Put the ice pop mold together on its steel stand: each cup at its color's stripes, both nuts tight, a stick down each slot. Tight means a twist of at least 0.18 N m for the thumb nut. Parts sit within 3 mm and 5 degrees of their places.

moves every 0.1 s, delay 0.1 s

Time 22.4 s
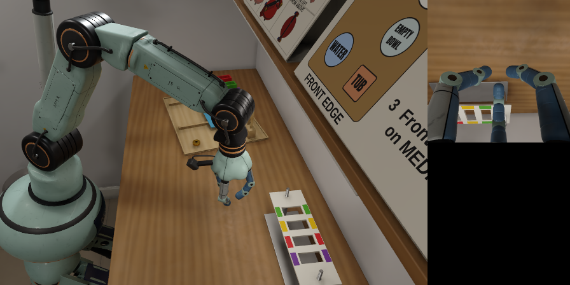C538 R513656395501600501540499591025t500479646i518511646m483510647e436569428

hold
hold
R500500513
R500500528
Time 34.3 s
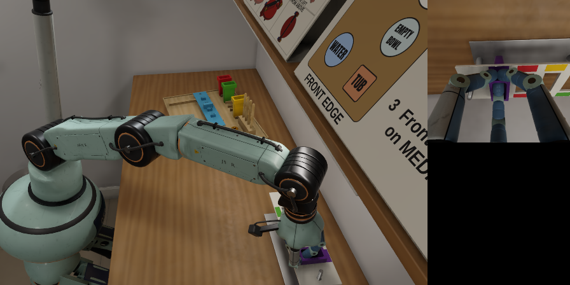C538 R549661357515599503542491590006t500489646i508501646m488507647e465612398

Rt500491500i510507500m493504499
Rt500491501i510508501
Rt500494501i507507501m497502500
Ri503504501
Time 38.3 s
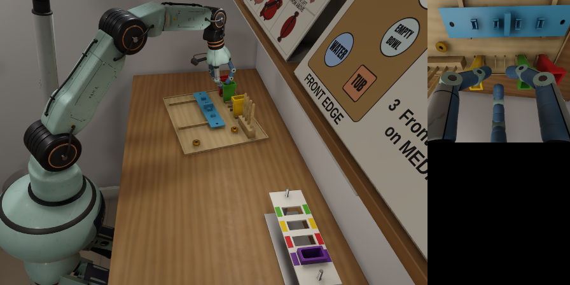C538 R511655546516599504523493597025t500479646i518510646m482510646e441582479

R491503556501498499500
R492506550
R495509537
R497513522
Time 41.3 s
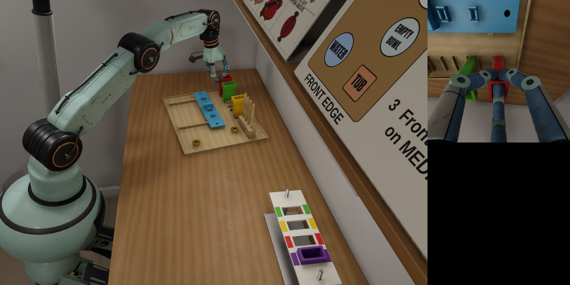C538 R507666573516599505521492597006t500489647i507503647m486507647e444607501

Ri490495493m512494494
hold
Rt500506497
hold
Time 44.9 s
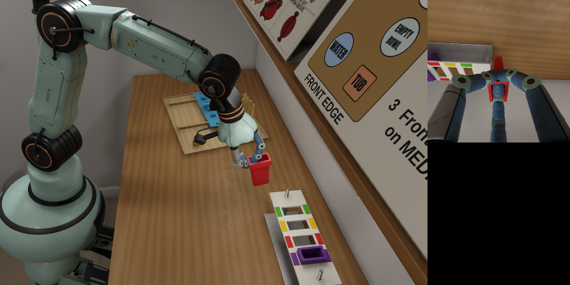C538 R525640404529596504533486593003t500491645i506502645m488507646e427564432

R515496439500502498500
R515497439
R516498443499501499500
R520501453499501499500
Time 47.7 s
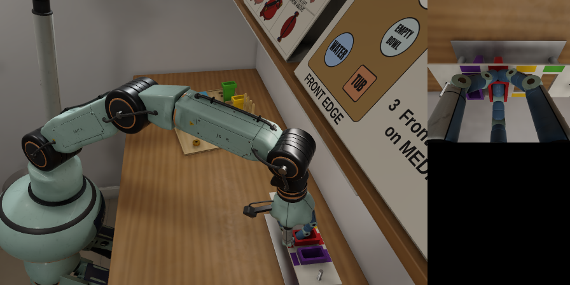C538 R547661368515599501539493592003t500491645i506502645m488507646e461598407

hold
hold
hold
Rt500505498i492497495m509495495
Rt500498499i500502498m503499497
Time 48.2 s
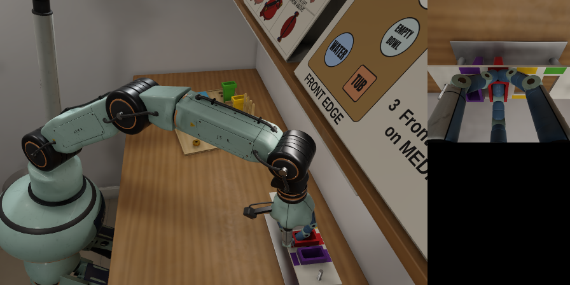C538 R547661368515599501539493592003t500491645i506502645m488507646e461598407

Rt500491501i509507501m497503500
Rt500488501i512508501m494504500
Rt500488502i512509502m494504501
Rt500495501i507505501m496502501
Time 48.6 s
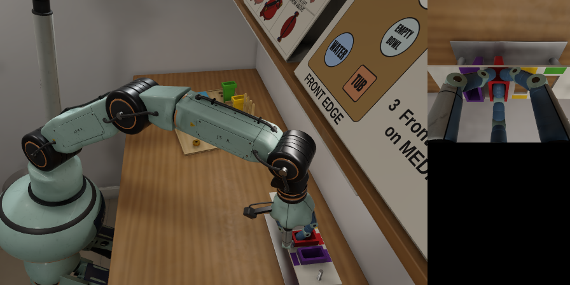C538 R547661368515599501539493592019t500482646i514508646m484509646e461597407

Rt500498501i502502501
hold
hold
hold
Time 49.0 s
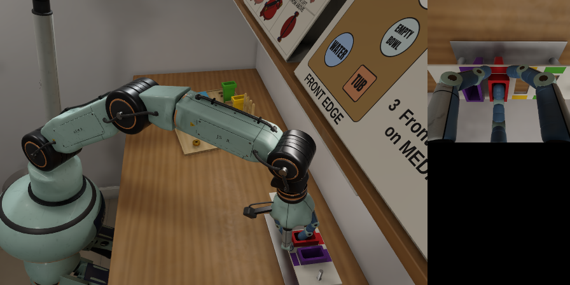C538 R547661368515599501539493592027t500478647i519511647m481511647e461597408

R498494499501500498500t500501500
R493484499501500494500
R485479501501499494500
R475483507
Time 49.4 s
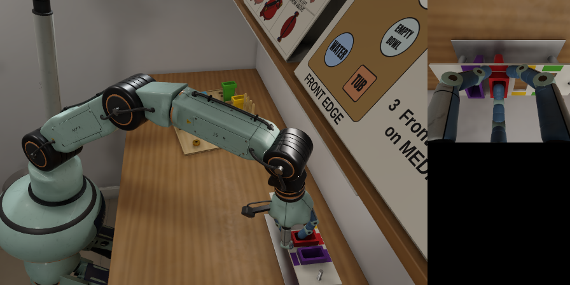C538 R545657368521598502539490592026t500479647i518511647m481511647e455590409

R475489521500499499500
R482490538
R488489553500499500500
R491489559500498499500
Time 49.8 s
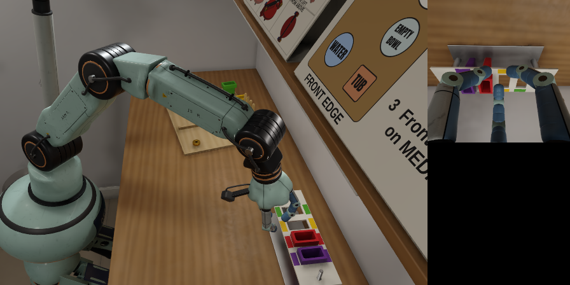C538 R537652378523597503537489592026t500479647i518511647m481511647e447579417

R490490561500498499500
R489491563500498501500
R487493563500498503500
R486494562500497506500
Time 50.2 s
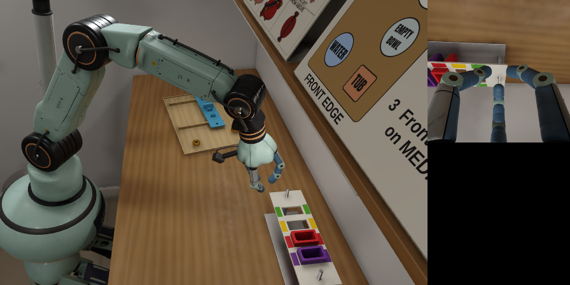C538 R532647408523597502534490593026t500479647i518511647m481511647e435568432

R484495561500497506500
R483496561500498504500
R483495561501498502500
R483495562501497501500
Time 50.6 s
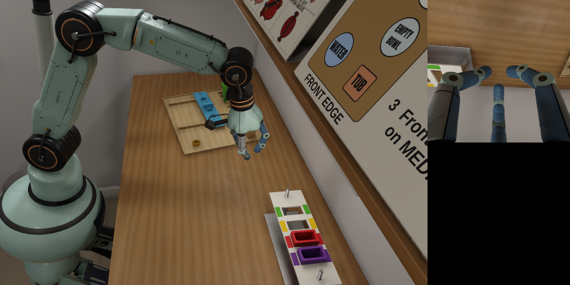C538 R525645435517599502532493595026t500479647i518511647m481511647e429564440

R483496562501497501500
R483496562501497501500
R483495562501497500500
R482496562
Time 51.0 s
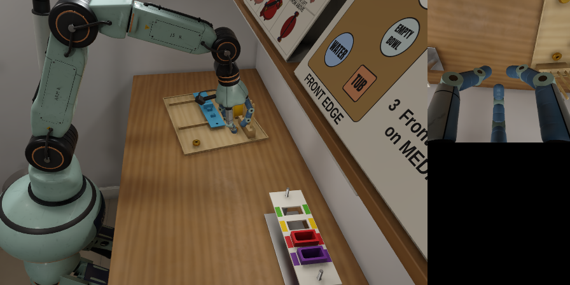C538 R517643463516599503528492596026t500479647i518511647m481511647e424562445

R485498562501498500500
R489500563501497500500
R495505563501497500500
R503510562501498500500
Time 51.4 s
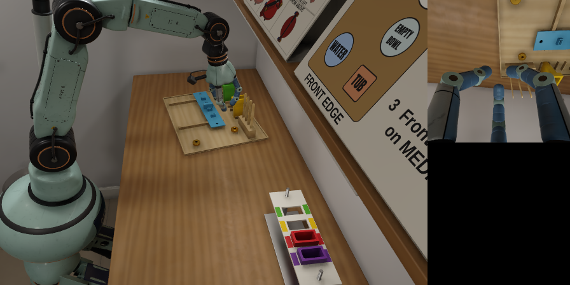C538 R511643490517599504524492597026t500479647i518511647m481511647e426564451

R510515561501498500500
R514518560501498499500
R515520554
R514521547501499500500
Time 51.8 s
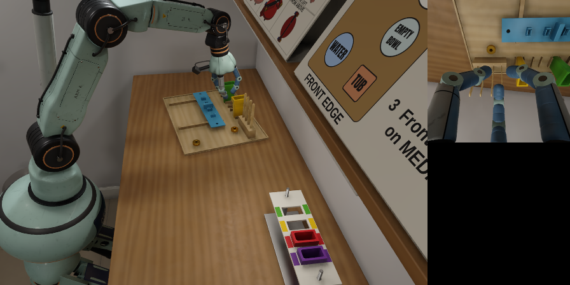C538 R516649517517598504522492597026t500479647i518511647m481511647e437574466

R511521535
R508521521501499500500
R504515509
hold
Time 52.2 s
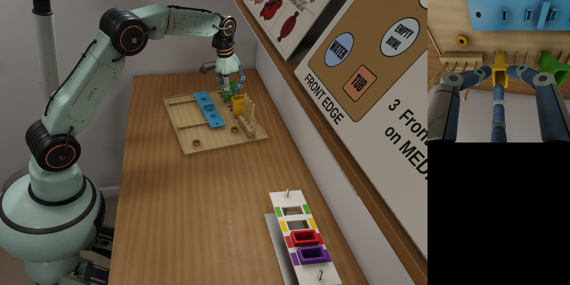C538 R520657529516599504521492597026t500479647i518511647m481511647e443581473

hold
R500500499
hold
hold
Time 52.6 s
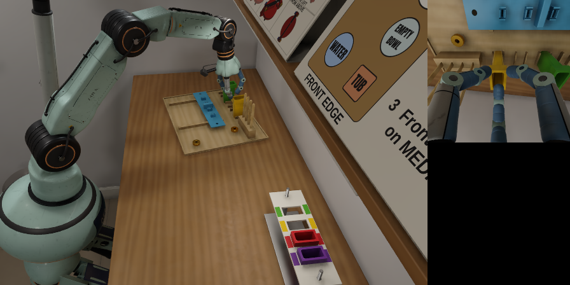C538 R520659530517598505521491597026t500479647i518511647m481511647e443582473

R502507500
R503514499
R502516499
R500514500
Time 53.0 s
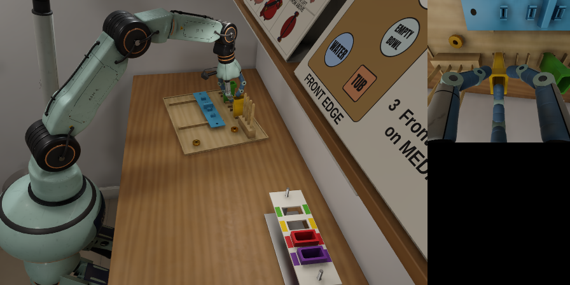C538 R521664530517598505521491597026t500479647i518511647m481511647e444583474

R500508500
hold
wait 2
Rt500506500i495497500m504497500
hold
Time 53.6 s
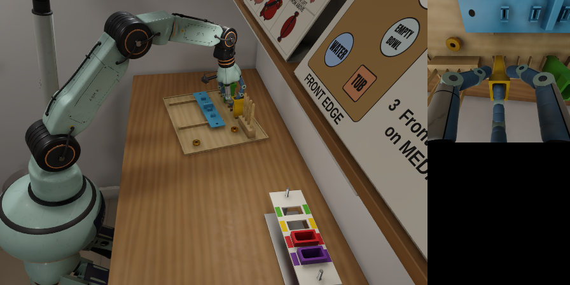C538 R521666530517598505521491597026t500479647i518511647m481511647e445583474

Rt500506500i495497500m505497500
Rt500506500i495496500m505498500
Rt500506500i495497500m505498500
Rt500506500i494497500m505497500
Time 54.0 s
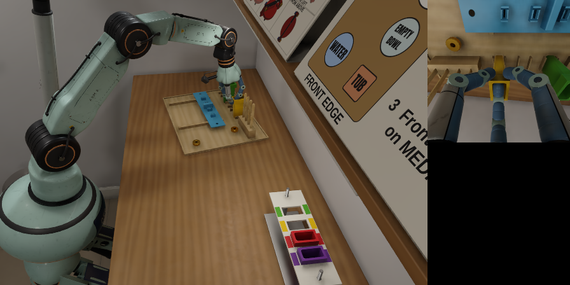C538 R521666530517598505521491597012t500487647i512507647m487508647e445583474

Rt500502499i494497499m501499499
Ri494496499
Rt500504498i496498498m505497498
Rt500507497i494497496m511495495
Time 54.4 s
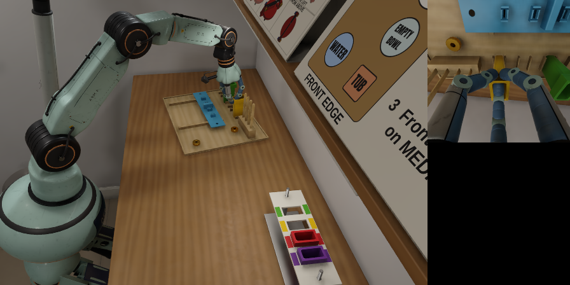C538 R521666530517598505521491597007t500490647i508504648m486507647e445583474

Rt500510496i491496494m515492493
Rt500510496i489495493m515491492
Ri489496494
Rt500508496m513491493
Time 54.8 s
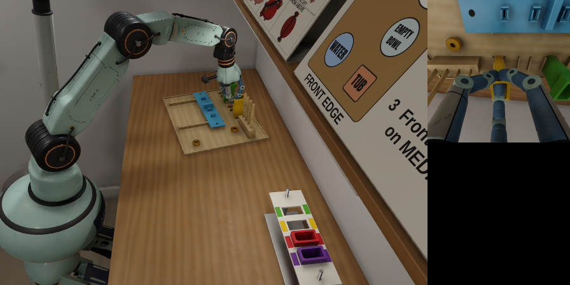C538 R521666530517598505521491597003t500493646i507503646m488508647e445583474

Ri489495493
Rt500507496
hold
R497494499
R492484497
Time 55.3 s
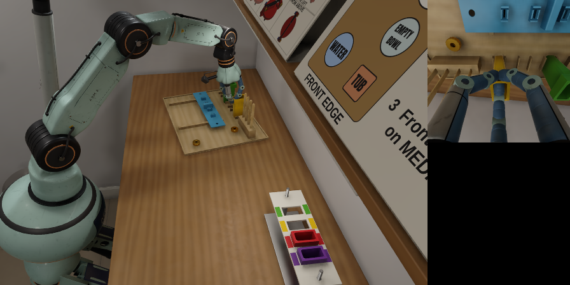C538 R521665530517598505521492597003t500493646i507503646m488507647e444583474

R483475494500501500500
R472471490
R467474483500501499500
R470480474
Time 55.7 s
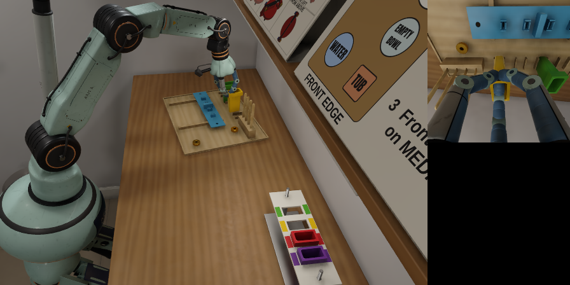C538 R511655526517598505522491597003t500493646i507503646m488507647e435572466

R482487463500502500500
R496491451500502499500
R505493444500502499500m514492492
R510494441500503499500
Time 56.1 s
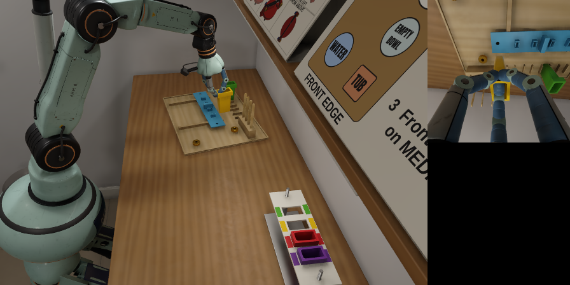C538 R505649508520598505524490597003t500493646i507503646m488507647e425564454

R513494440499503499500
R513495440499503498500
R513495439500503498500
R513495439500503498500
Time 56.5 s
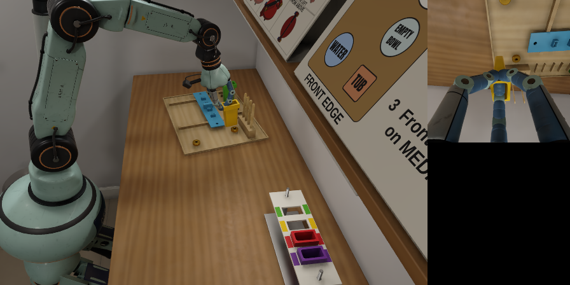C538 R510647482522597505528489595003t500493646i507503646m489508647e419561446

R513495440500503498500
R513495440500503498500
R513495440500503497500
R513495440499503497500
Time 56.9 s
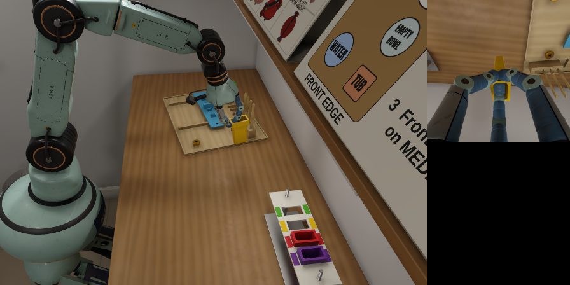C538 R515645458525597505531487594003t500493646i507503646m489508647e418560442

R513495439499503498500
R514495440500503498500
R514495439500503497500
R513495439500503497500
